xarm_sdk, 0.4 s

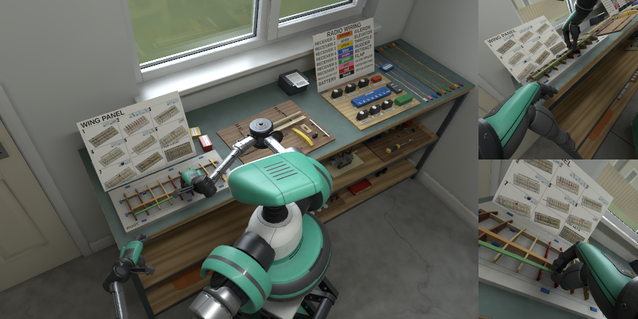R 469 -81 921, 21 -2 -98, 84 -51 19, 1, tips 15 38 125, 24 52 125, 7 55 125, -10 43 56, -22 41 51. L 423 205 873, -4 -36 -93, -62 74 -26, 96, tips 15 12 123, 21 -106 124, 4 -106 125, -13 -107 122, -28 -104 102. Base. Camera -157 567 2106, 34 -57 -75, -84 -55 4
right.set_servo_cartesian([468.8, -81.2, 921.0, 168.8, -5.4, 59.6])
right.set_gripper_position(6)
right.move_thumb(15.1, 37.9, 124.6)
right.move_index(24.0, 52.1, 125.5)
right.move_middle(7.0, 55.0, 125.3)
right.move_ring(-10.1, 42.6, 56.0)
right.move_little(-21.6, 41.5, 51.0)
left.set_servo_cartesian([423.0, 205.2, 873.0, -164.6, -14.4, -144.3])
left.set_gripper_position(850)
left.move_thumb(15.0, 12.0, 123.1)
left.move_index(21.1, -105.7, 124.2)
left.move_middle(4.0, -106.2, 125.3)
left.move_ring(-12.5, -106.9, 121.5)
left.move_little(-28.1, -104.4, 102.2)
base.move(0.0, 0.0, 0.0)

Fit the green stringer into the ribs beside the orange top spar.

right.set_servo_cartesian([468.9, -81.4, 918.0, 169.2, -5.4, 58.0])
right.set_gripper_position(0)
right.move_thumb(19.6, 59.4, 116.3)
right.move_index(20.3, 39.0, 119.5)
right.move_middle(6.0, 46.8, 121.5)
right.move_ring(-10.2, 42.9, 55.9)
right.move_little(-20.9, 41.0, 51.5)
left.set_servo_cartesian([422.9, 205.2, 872.9, -164.6, -14.4, -144.3])
base.move(-0.1, -0.1, 0.0)
